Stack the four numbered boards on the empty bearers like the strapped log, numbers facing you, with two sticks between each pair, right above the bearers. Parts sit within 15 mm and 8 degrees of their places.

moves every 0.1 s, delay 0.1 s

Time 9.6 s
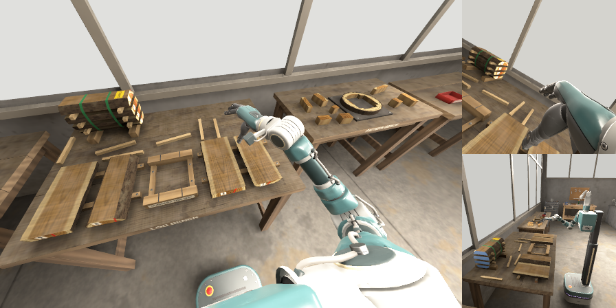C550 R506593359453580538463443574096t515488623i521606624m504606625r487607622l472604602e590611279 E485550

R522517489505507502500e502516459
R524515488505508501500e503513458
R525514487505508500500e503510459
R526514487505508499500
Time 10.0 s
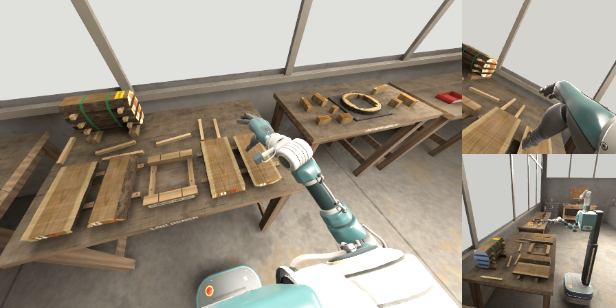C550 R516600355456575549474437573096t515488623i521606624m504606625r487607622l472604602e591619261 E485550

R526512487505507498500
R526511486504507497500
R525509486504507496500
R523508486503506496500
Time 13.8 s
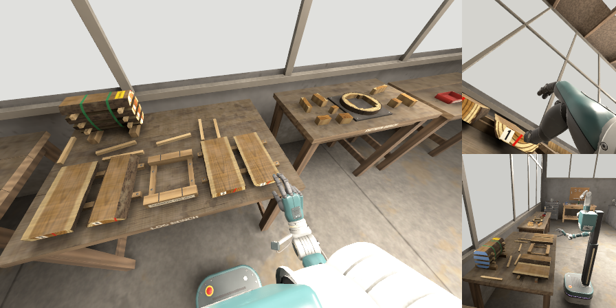C550 R548636321471521593494402520084t515497624i523597626m506596626r490540566l479539560e577618198 E485550

R498510501505500501500
R499504501503500501500
hold
hold
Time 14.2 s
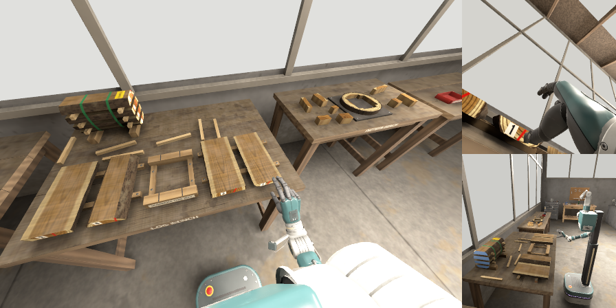C550 R548639322470514595496401513085t515496624i524597625m506597626r490540566l479539560e574622202 E485550

hold
hold
R498504504
R497508508
R496512513
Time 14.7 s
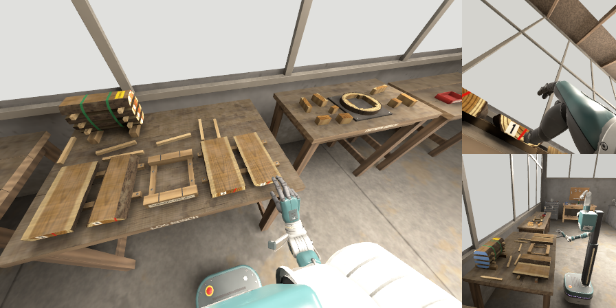C550 R548640323470514594496401513085t515497624i524597625m506597626r490540566l479539560e574622203 E485550

R495514516
R494511518
R494506518
R494502517
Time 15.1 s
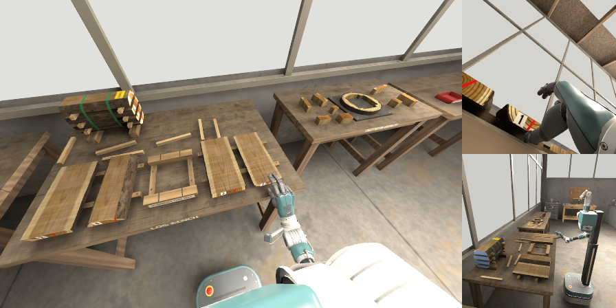C550 R546645330470513595496401513085t515497624i524597625m506597626r490540566l479539560e572626210 E485550

R495500516
R495500515
R495500514
R496500511
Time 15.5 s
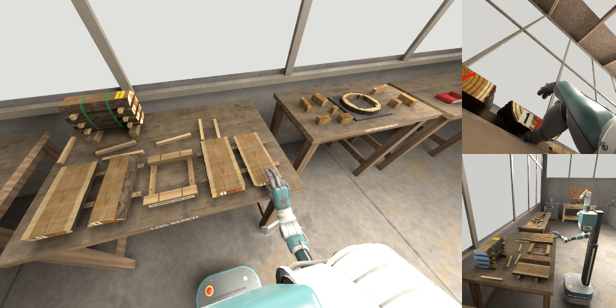C550 R543645337470514594496401513085t515497624i524597625m506597626r490540566l479539560e571629216 E485550

R497500507
R498499503
R499499501
hold
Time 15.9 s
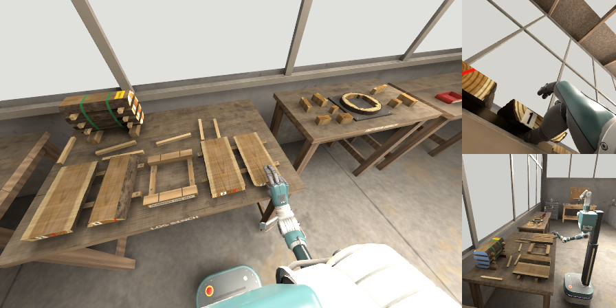C550 R543645340470514594496401513085t515497624i524597625m506597626r490540566l479539560e570630219 E485550

hold
Ri498488501m498485500
Ri498484501m497487501
Ri501486501m497487500
Rt500505500i501484499m499485497
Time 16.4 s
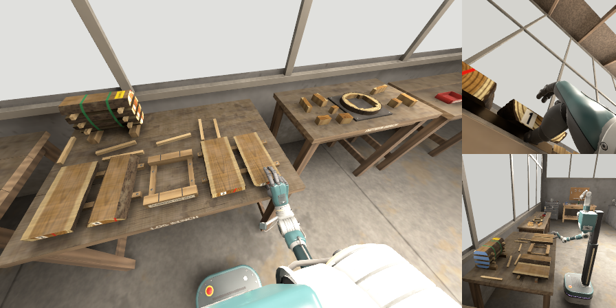C550 R543645340470514594496401513072t515497624i522584626m504584626r490540566l479539560e570630219 E485550

Rt502516500i500484498m501485496
Ri499485497m501485495
Ri499485496m501486494
Ri499485495m501487494
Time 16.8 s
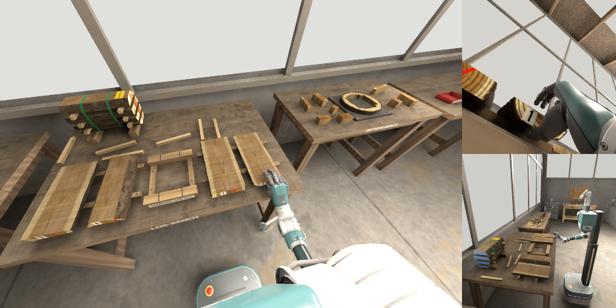C550 R543645340470514594496401513043t517507624i522564624m504565621r490540566l479539560e570630219 E485550

Ri499486494m501487493
Ri499487493m500488493
Ri499487492m500489493
Ri498488492m501490494
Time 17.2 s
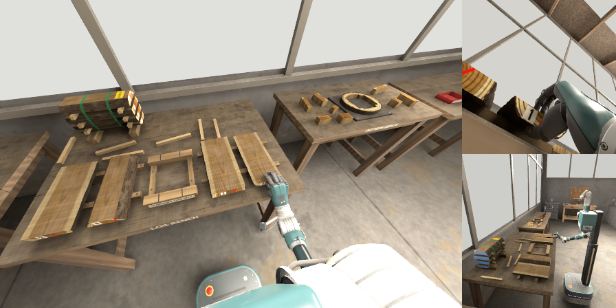C550 R543645340470514594496401513024t517508624i521546616m504548612r490540566l479539560e570630219 E485550

R499499499500500499500t498505500i502512507m501513512
R499494500498500499500t498507500i504525512m501518516
R499487501495500499500t499521499i502516509m501513511r500500498l500500498
R498476504492500497500t501534494i500498500m500496499r500500497l501500497
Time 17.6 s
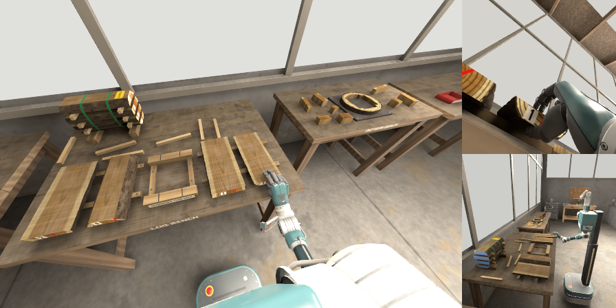C550 R542644340470516594496401515036t516508624i523561624m506559623r490540566l479539560e571630218 E485550

R497466508489501496500t503542488i498485494m500487493
R495458513486501496500t503532490i499489495r500500497l501501497
R494452516484500495500t503535488i498484494m499482492r500500497
R493450520483500495500l500500498
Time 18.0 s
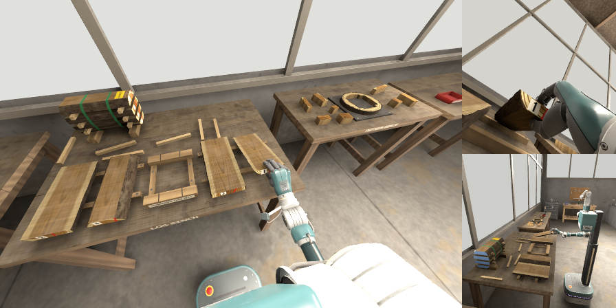C550 R541630344472535589490406533020t516523623i523558623m507558623r491540562l479539556e575627215 E485550

R492452524483500495500r500500497l500500498
R491454529483501495500l500500498
R491456533483501495500
R490460536483500495500r499501498l500501498
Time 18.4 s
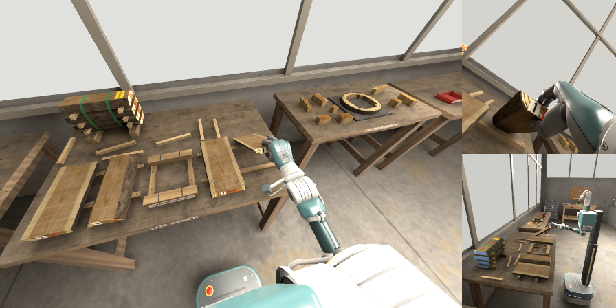C550 R537610355476559577483419557020t515522624i522557624m504557624r491540559l479540554e584626229 E485550

R489463539483500495500
R488465542483501495500
R488468544483501495500t504536487i499485494m501482490r500501498l500501499
R487471547483501495500
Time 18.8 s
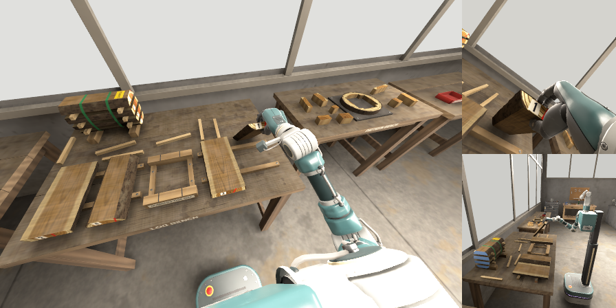C550 R532596372481579558476439576020t515522624i522557624m504557625r490541557l478541552e589619265 E485550

R487474549483501495500
R486478550484501495500
R485481550485501495500
R487479546486500495500
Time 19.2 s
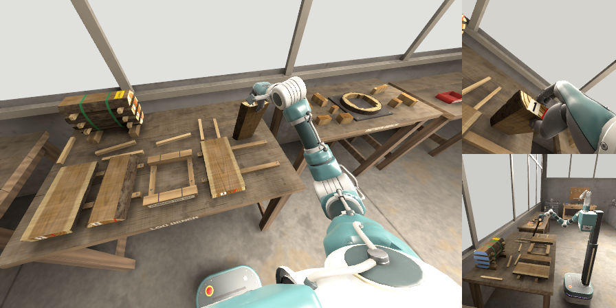C550 R526587392489593535473463589020t516522624i524557624m507557625r490542556l478541551e580603298 E485550

R490475539489500496500
R494464526493501498500
R498455513497501499500t504535487m498480488r500501500
R502451503500502500500
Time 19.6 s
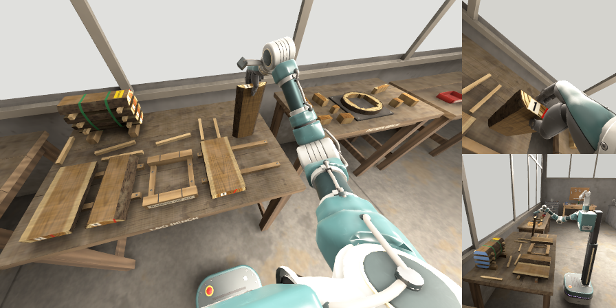C551 R522577406494598518471482594020t516523624i524558625m507558626r490542556l478541551e565584314 E485550

R504456498
R504466497
R503478497501501500500
R501488498501501500500
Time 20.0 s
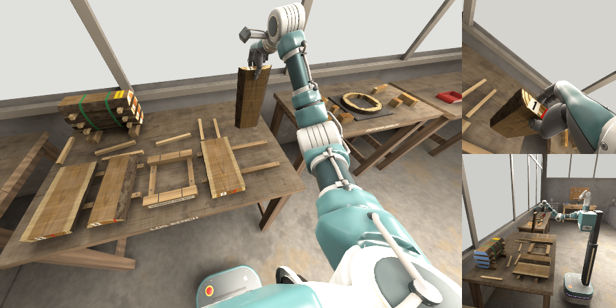C551 R524562406495598517472482594020t517522624i524558625m504557625r490543556l478541551e562573319 E485550

hold
hold
hold
Rt501535487i496483492
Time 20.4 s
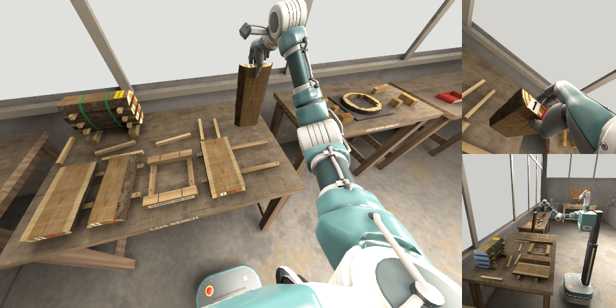C551 R524560406495598518473481595020t517522624i524558625m504556625r490543556l478541551e562572319 E485550

hold
R499496497
R499495496
hold
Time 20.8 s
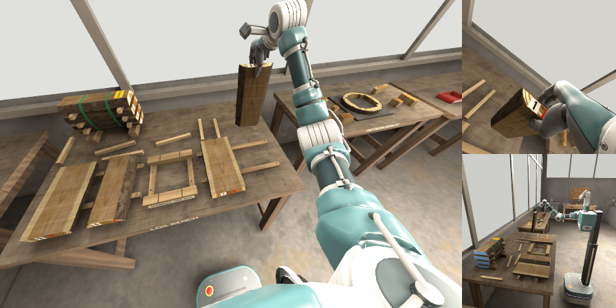C551 R524560406495598518473481594020t517523624i522558625m504556625r490543556l478541551e562572319 E485550

hold
Rt500534488m501481488
hold
B500502500
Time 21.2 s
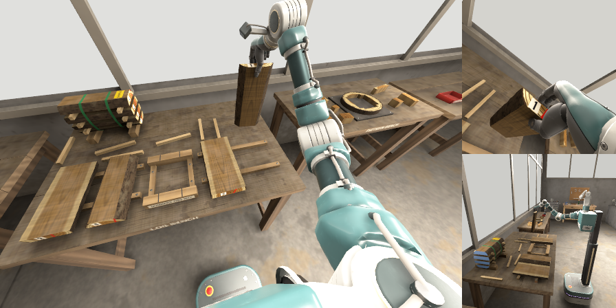C551 R524560406495598518473481595020t517523624i522558625m505556625r490543556l478541551e562572319 E485550

B500508500
Rt499535488i499484493 B500518500
R496496497 B501528500
B501537500
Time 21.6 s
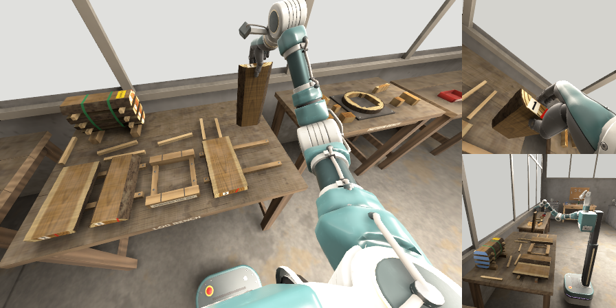C551 R523560406494598518473481595020t516522624i523558625m505556625r490543556l478541551e562572319 E485550

B500545500
B500552500
B500558500
B500562499
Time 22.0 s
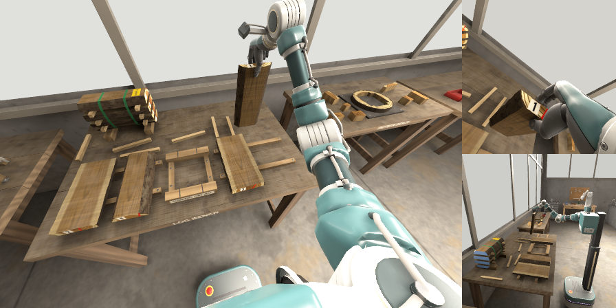C551 R523560406495598518473481594020t516522624i524557624m505557625r490543556l478541551e564572320 E485550

B500565499
B501567500
B501569500
B500568500
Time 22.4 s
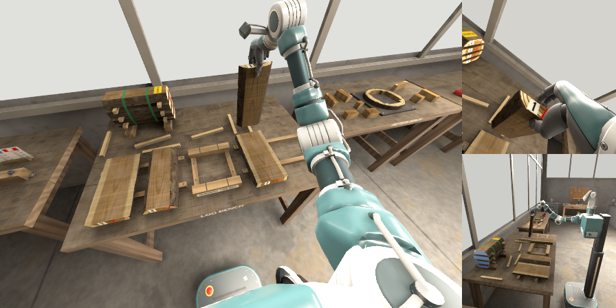C551 R524560406495598518473481594020t515522624i524557625m505556625r490543556l478541551e565572320 E485550

B500567500
B500563500
B500559499
Rt501535487m499480486 B500553499
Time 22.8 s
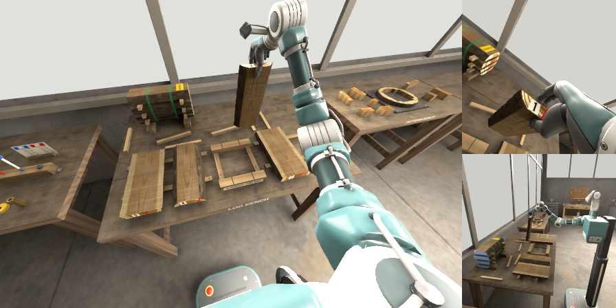C550 R524560406495598518473481594020t515522624i524557624m505557625r490543556l478541551e565572320 E485550

B500547500
B500540500
Rm498481487 B500532500
B501522500
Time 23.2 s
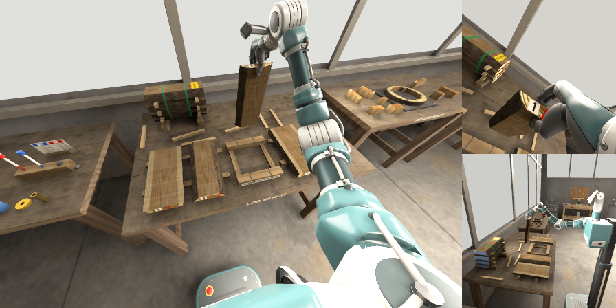C550 R524560406495598518473481594020t515522624i524557624m507557625r490543556l478541551e564572320 E485550

B501513500
hold
hold
hold
